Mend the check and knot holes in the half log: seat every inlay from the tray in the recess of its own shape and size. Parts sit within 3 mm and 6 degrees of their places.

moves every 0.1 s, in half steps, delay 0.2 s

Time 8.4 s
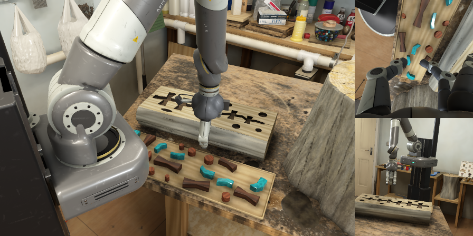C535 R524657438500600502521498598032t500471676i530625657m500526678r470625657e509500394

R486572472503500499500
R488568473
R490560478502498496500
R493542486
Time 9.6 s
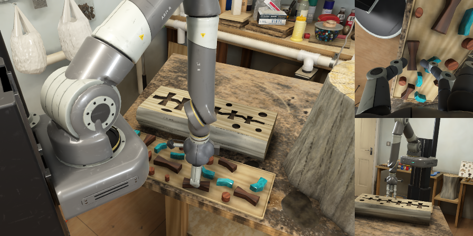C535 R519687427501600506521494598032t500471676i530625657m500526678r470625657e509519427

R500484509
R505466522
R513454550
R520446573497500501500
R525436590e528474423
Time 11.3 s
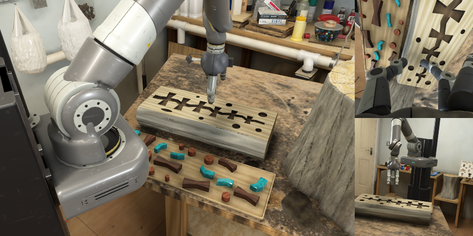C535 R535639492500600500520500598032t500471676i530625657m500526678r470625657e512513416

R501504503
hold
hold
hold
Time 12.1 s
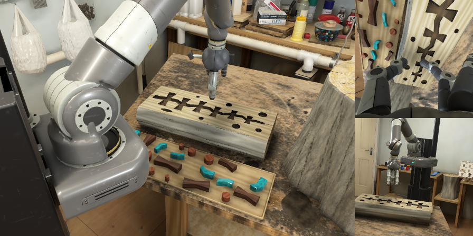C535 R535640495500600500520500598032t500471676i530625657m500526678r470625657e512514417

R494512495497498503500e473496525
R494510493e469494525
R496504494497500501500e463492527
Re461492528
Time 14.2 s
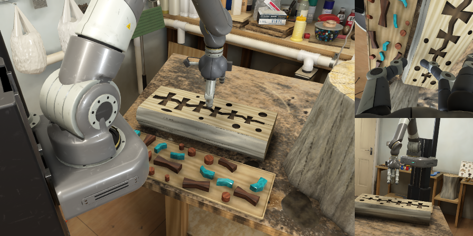C535 R530642475500600502521498598032t500471676i530625657m500526678r470625657e491500417

R470526387502500501500
R473524389502500501500
R475524394
R475522405500500500500
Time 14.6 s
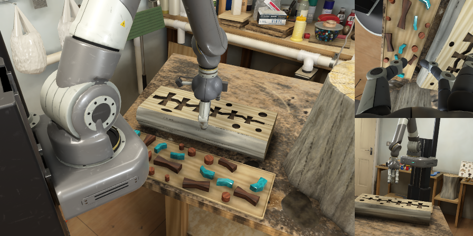C535 R524648450501600505521495598032t500471676i530625657m500526678r470625657e490494406

R478520422
R484520438500500500500
R491520461
R495518482500500500500
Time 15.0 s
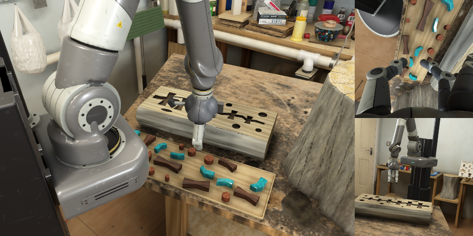C535 R519652432501600505521494598032t500471676i530625657m500526678r470625657e492492401

R498512495
hold
hold
hold
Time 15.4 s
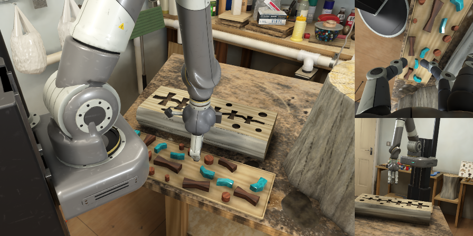C535 R518656427501600506521494598032t500471676i530625657m500526678r470625657e495493400

R501502503
R499512502e500514500
R500528500e498528499
R501540498e500540500
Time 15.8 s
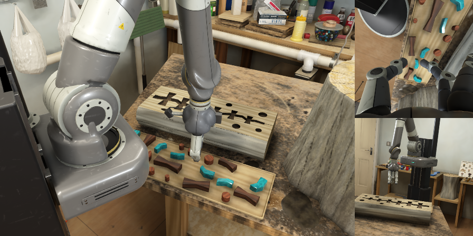C535 R518657427502600506521494598032t500471676i530625657m500526678r470625657e495495400

R500550500e506546505
R500548500e506546505
R500542500e502542501
R500540500e500540500
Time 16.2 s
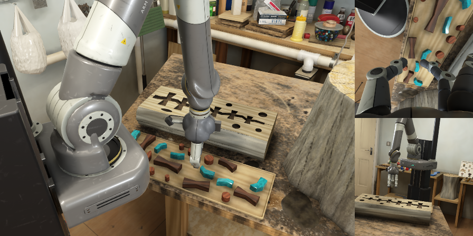C535 R518666427501600506521494598032t500471676i530625657m500526678r470625657e496504401

R500540500e500540500
R500538500e498538499
R500536500e496538498
R498538499e498538499
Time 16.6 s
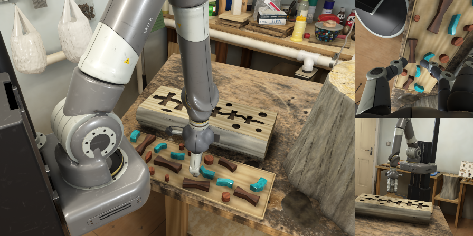C535 R518676427501600506521494598032t500471676i530625657m500526678r470625657e496513401

R500540500e500540500
R500534500e495536496
R500522500e489526491
Re492510494
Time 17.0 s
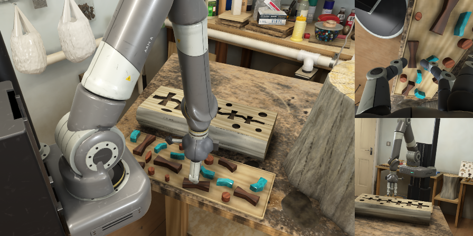C535 R518683427501600506521494598032t500471676i530625657m500526678r470625657e496520401

hold
hold
hold
hold
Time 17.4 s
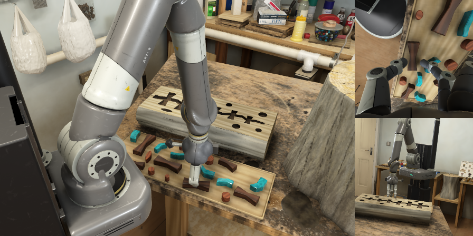C535 R518686427502600506521494598032t500471676i530625657m500526678r470625657e494523400

R500518500t500505500m500495500
R501534498
R503534499
R502524501t500504500m500495500
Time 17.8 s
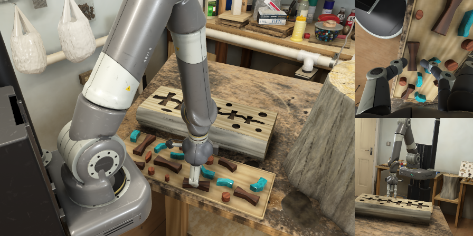C535 R518688427501600506521494598029t500473676i530625657m500525678r470625657e497526402

R498512499t500504500m500495500
Rt500504500
Rt500504500m500495500
R500496500t500504500m500495500
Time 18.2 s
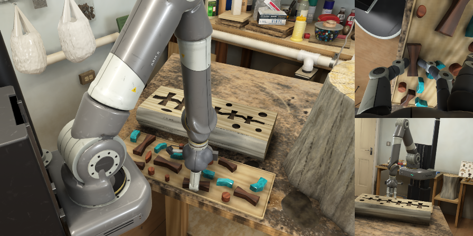C535 R518693427501600506521494598018t500478676i530625657m500519678r470625657e500528405

R500484500t500504500m500495500
R500464500t500502499i500499501m500496498r500499500
R500434500t500505498i500496503m500491496r500497503
R500410504500498500500t500508496i500492507m500486493r500493506
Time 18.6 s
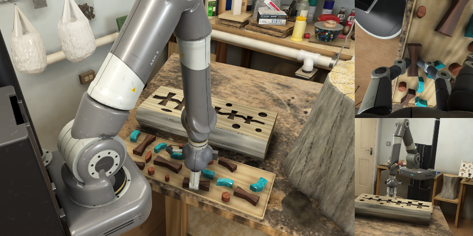C535 R518691427501600506521494598013t500480676i530625657m500517679r470625657e499527404

R501402522499490502500t500509496i500492507r500492506
R504406546499480502500t500510497i500492506m500486495r500491507
R509432572499470502500i500492506r500492506
R509462592499462502500t500509497i500492506r500496503
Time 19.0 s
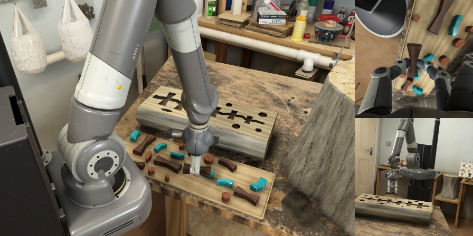C535 R518671430501600506515494599011t500481675i530618663m500515677r470615665e481515390

R508484603499458502500i500492505r500498501
R509494605500458500500
R508496603502458501500
R508496603502458501500i500495503m500486494r500497502
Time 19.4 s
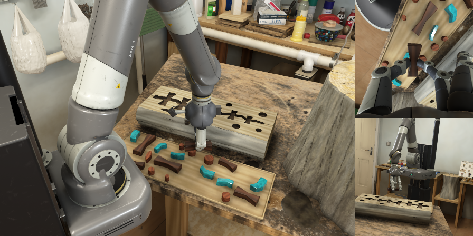C535 R520663450499600505486495599011t500481676i530608670m500515678r470608670e485518397

R508496603503458499500i500494503r500495503
R508496603501456498500
R507496602500458500500
R508496603502458501500i500496502r500498501e525542555
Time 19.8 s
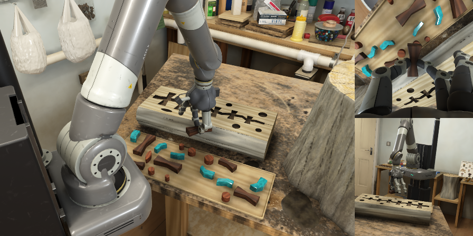C535 R522662473497600505455494589011t500481676i530602673m500515678r470605672e492526408

R508496603503458499500
R507496602503458499500
R506496597502460501500i500497501r500498501
R510496590502462501500
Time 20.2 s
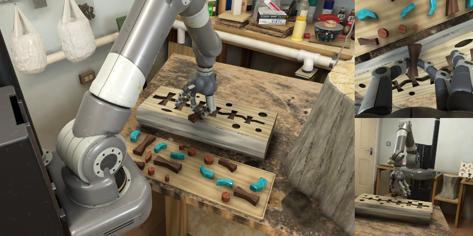C535 R523661496495600503428494569011t500481676i530597675m500515678r470602673e498536420

R507498576503468499500
R505500557501476498500
R501506536501486498500r500498501
R500512520503492499500
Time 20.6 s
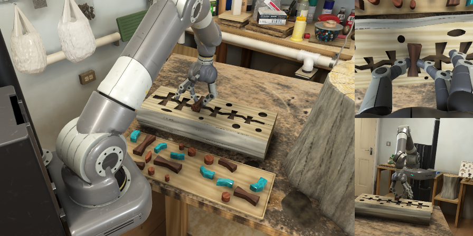C535 R525661514494600502412494548011t500481676i530595676m500515678r470601674e502547431

R501508507
hold
hold
hold
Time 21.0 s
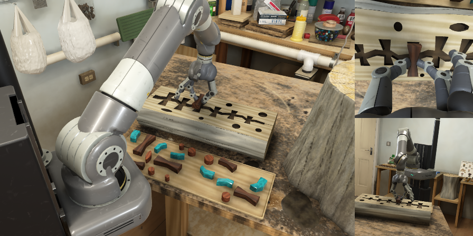C535 R525663518494600502410494543011t500481676i530595676m500515678r470599675e502549432

R500500500
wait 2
R501508498508500497500
R499516497514500493500
R500516496511500496500
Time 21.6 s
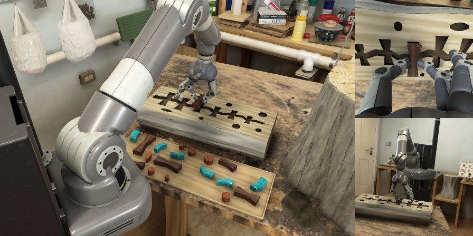C535 R525663519495600503410494543011t500481676i530595676m500515678r470599675e502548431

R499512497
hold
R499502497498500499500
R501502498489500504500
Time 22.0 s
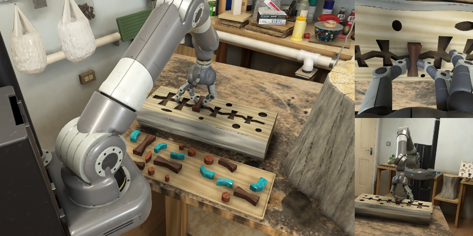C535 R525666518497600510410494542011t500481676i530595676m500515678r470599675e502547430

R503506503483500508500
R502508505486500507500
hold
hold
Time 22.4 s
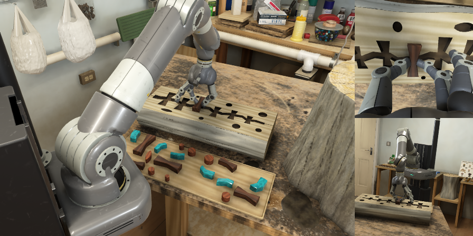C535 R526667518494600501410494543011t500481676i530595676m500515678r470599675e503552434

hold
R500502500t500507497m500489496r500499500
R500502500t500502499m500496499
Rt500499500m500501500r500501500
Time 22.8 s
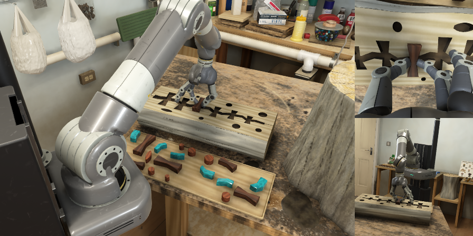C535 R525667518493600500410494543011t500481676i530595676m500515678r470599675e503553434

Rt500498500m500502500r500501500
R500498500t500497500m500503500
R501494498t500496500m500504500
R499482493t500488500i500515492m500512500r500512492
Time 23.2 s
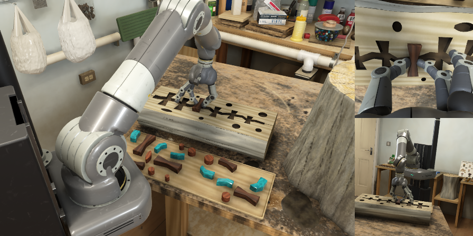C535 R525667518493600500410494543015t500479676i530595676m500517678r470600675e503553435

R497470483500498500500t500485500i500517491m500516500r500514491
R489472447501494498500i500520488r500515490
R481484406501490498500i500516489r500515489
R476490379501486498500i500513490r500512491
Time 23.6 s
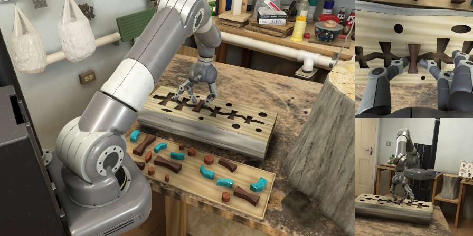C535 R525664517493600500410494542033t500471676i530605671m500527678r470607670e503550432

R475496375501486498500i500509493r500509493
R474508374500486500500
R476524379500486500500i500502498
R480554403500488500500i500501499r500501499
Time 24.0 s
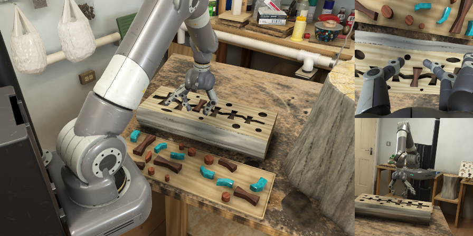C535 R520662489496600501406495533048t500463676i530623658m500534678r470624658e498531412

R487584432498492499500
R493590466
R496578489
R499554497
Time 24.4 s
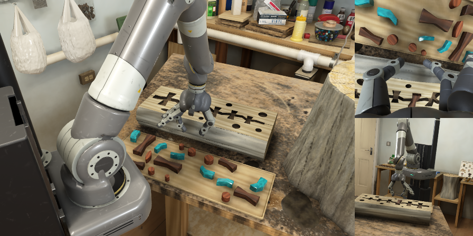C535 R516673471496600502403496525048t500463676i530624657m500535678r470624658e499529408

R500534500
R500516500
hold
hold
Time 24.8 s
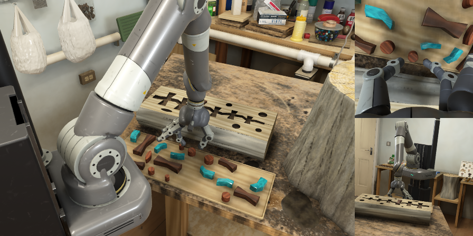C535 R515686470496600501403496525048t500463676i530625657m500535678r470623658e504536415

hold
hold
R500516500t500505500m500494500
R501530498
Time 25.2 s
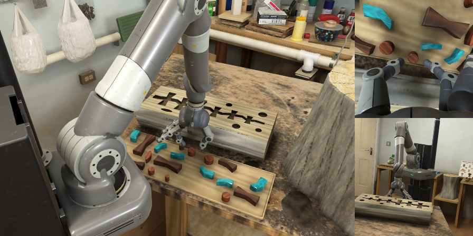C535 R515686470496600501403496525048t500463676i530625657m500535678r470623658e504536415

R500530500
R500522500t500505500m500494500
R500512500t500505500m500494500
Rt500505500
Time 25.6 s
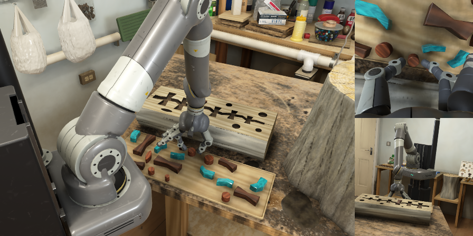C535 R515692470496600501403496525038t500468676i530625657m500529678r470623658e505539418

Rt500505500m500494500
R501496498t500505500m500494500
R501480498t500502499i500499501m500494498r500501499
R500460500t500506498i500495504m500489496r500497502
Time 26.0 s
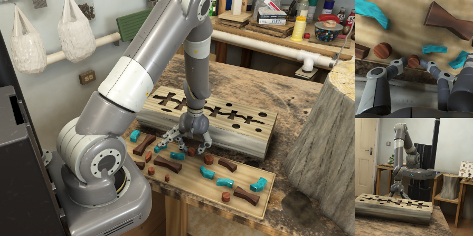C535 R515693470496600501403496525029t500472676i530625657m500524679r470623658e506540418

R502428501t500509497i500493506m500484494r500493506
R507402503i500493506m500486495r500491507
R533394509499504502500t500511497i500492506m500485495r500493505
R563404515499508502500i500492506r500494504
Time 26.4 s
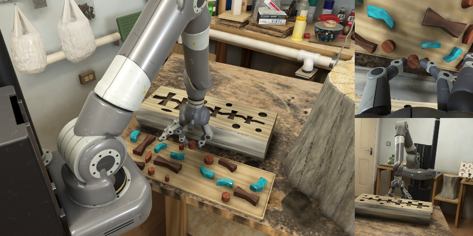C535 R516678470497600501403496525027t500472676i530619662m500522678r470616665e501531410

R594434525499512502500i500492506r500493505e510500487
R611464531499514502500t500510497i500492505r500492505
R617484533500514500500i500492505
R614490530500514500500r500497502
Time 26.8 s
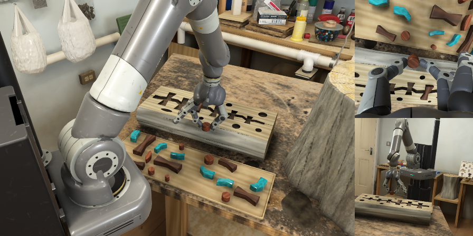C535 R535662475495600501406495533026t500473676i530610669m500522678r470608670e503531406

R596494526500512500500i500493504r500497502
R574498520501510498500
R547504513i500495503r500499500
R526510505501504498500
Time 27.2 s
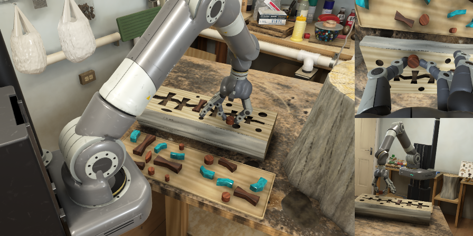C535 R556661481495600502409495541026t500473676i530602673m500522678r470603673e513540410

R510508502
Rr500497501
hold
Rr500495502
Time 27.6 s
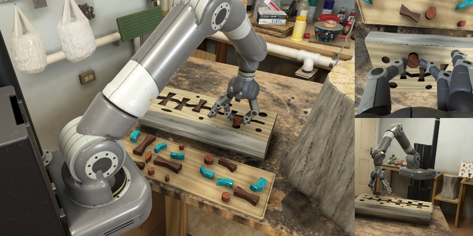C535 R559662482496600502410495543026t500473676i530599675m500522678r470603673e514542411

Rr500495502
hold
Rr500496502
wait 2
R500510500498500499500
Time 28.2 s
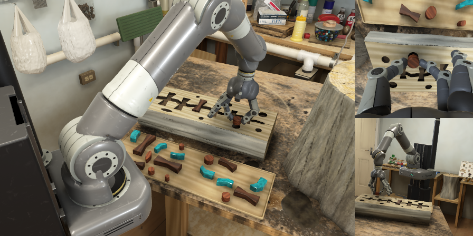C535 R559662482496600502410495543026t500473676i530599675m500522678r470595676e514542411

R499522502
R499520502
R500512500
R501508498
